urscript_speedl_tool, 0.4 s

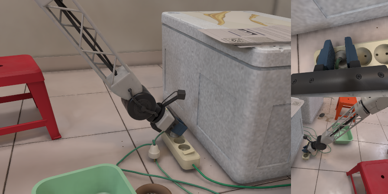R 126 477 858, 75 61 25, 28 6 -96, 23. Camera 548, 1 39 92, 100 -2 0

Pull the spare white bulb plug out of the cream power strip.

speedl(in_tool([-0.001, -0.041, 0.001, -0.33, 0.01, -0.44]), a=5)
rq_move(255)
